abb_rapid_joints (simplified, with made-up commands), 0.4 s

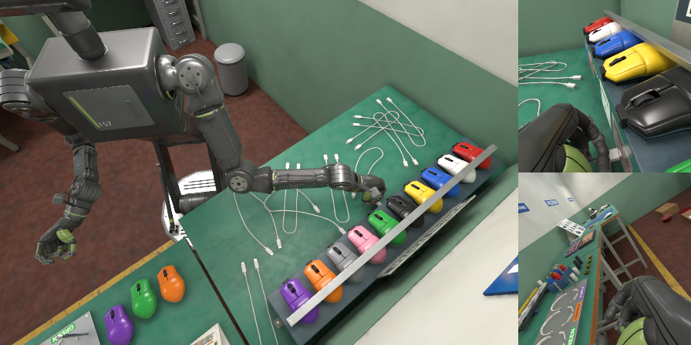R joints -24 15 -16 127 -56 -57 144, 407 -260 106, 93 16 -34, 17 -99 -1, 10, tips 17 29 106, 18 65 108, 7 43 74, -10 40 66, -21 40 59. L joints 33 12 78 81 -39 -51 56, 297 743 34, 42 31 -86, 56 -83 -3, 0, tips 17 -41 104, 20 -50 106, 7 -44 65, -10 -41 58, -21 -40 53. Torso joints 459. Base. Camera 588 359 855, -48 0 -87, 9 99 -5
T_ROB_R: MoveAbsJ [-23.6,15.3,-16.3,127.5,-56.1,-57.4,143.8], v10, fine, tool0;
T_ROB_R: g_MoveTo 9.6;
T_ROB_R: Set_thumb [17.3,29.4,106.1];
T_ROB_R: Set_index [17.5,64.7,107.8];
T_ROB_R: Set_middle [6.5,43.3,74.0];
T_ROB_R: Set_ring [-10.1,40.3,66.1];
T_ROB_R: Set_little [-21.2,39.5,59.1];
T_ROB_L: MoveAbsJ [33.3,11.7,78.0,81.2,-39.2,-51.4,55.6], v10, fine, tool0;
T_ROB_L: g_MoveTo 0.0;
T_ROB_L: Set_thumb [16.8,-40.5,104.5];
T_ROB_L: Set_index [19.9,-50.4,105.8];
T_ROB_L: Set_middle [6.7,-43.7,64.8];
T_ROB_L: Set_ring [-9.6,-41.1,57.9];
T_ROB_L: Set_little [-21.2,-39.6,52.8];
Set_torso [459.0];
Set_base [0.0,0.0,0.0];

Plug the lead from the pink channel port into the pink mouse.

T_ROB_R: Set_thumb [17.4,29.3,106.1];
T_ROB_R: Set_index [17.3,64.8,107.7];
T_ROB_R: Set_middle [6.5,43.5,73.8];
T_ROB_R: Set_ring [-10.1,40.4,65.9];
T_ROB_R: Set_little [-20.9,39.6,59.2];
T_ROB_L: MoveAbsJ [32.4,11.4,78.1,82.2,-37.4,-52.0,53.7], v10, fine, tool0;
T_ROB_L: Set_thumb [19.9,-55.4,95.7];
T_ROB_L: Set_index [22.0,-37.3,97.6];
T_ROB_L: Set_middle [6.7,-44.7,62.8];
T_ROB_L: Set_ring [-10.6,-42.3,56.4];
T_ROB_L: Set_little [-21.4,-41.1,51.2];
Set_base [0.0,0.2,0.0];
